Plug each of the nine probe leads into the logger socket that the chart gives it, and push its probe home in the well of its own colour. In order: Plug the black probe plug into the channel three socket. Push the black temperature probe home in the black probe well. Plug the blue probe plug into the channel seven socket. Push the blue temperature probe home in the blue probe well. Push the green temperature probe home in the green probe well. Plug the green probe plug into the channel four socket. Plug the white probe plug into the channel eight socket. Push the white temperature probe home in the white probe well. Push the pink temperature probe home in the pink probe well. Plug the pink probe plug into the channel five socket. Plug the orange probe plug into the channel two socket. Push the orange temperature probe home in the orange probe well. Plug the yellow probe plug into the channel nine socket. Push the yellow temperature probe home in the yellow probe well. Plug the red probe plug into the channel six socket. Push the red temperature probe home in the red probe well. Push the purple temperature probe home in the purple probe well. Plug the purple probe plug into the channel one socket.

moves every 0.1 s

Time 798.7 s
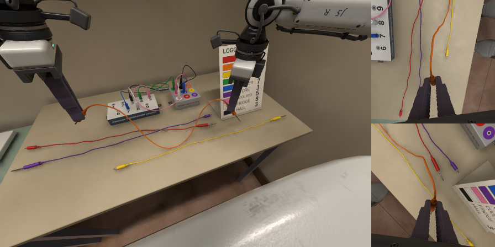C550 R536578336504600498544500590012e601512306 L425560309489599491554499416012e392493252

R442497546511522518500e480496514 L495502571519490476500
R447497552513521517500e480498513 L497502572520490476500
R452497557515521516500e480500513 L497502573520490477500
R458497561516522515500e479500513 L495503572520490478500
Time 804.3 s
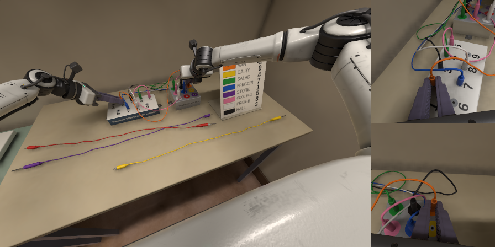C550 R499593405483571569597501523012e572521323 L416600374545570555577500437012e385541262

hold
hold
hold
hold
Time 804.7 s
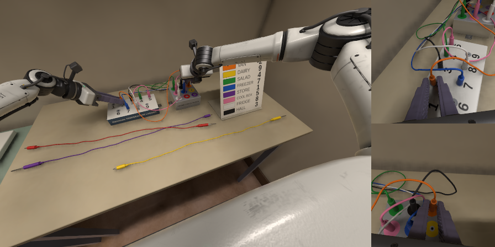C550 R499593405483571568597501523018e572522323 L416600373545570555577500436018e385541262

hold
R501490492499500499503e503490497 L495489493500500500503
R502478483499499498500e508482494 L491476487
R499461477496495498500e512477491 L490458485499501502500
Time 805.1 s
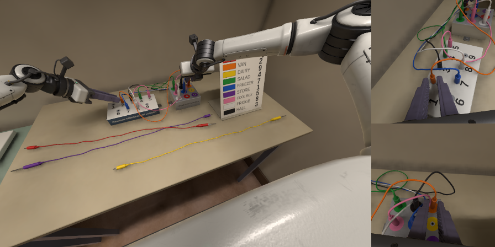C550 R499587400484573567597500524018e574518322 L414594370545571554577500436019e382539259

R496453473492490497500e514475488 L497448484496503504500
R501461461486483495500 L509449472491505508500
R509475448482477492500 L520459458486507512500
R520487442480474490500 L527473446483509516500e506456494
